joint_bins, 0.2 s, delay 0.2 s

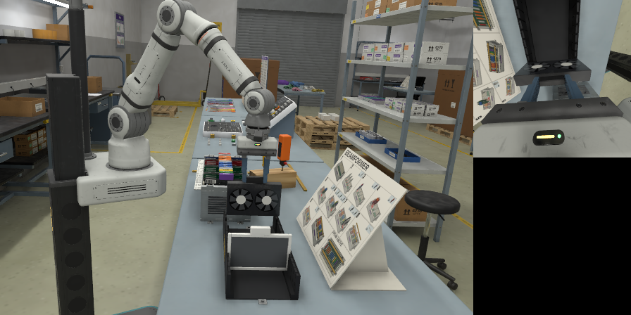R joints 58 26 107 0 47 -124, 325 -432 197, 0 0 -100, -91 42 0, 50. Torso joints 594. Base. Camera -250 -1379 549, 46 85 -26, 88 -46 5

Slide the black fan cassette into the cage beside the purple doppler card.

122 111 134 128 139 134 92 128 128 128 128
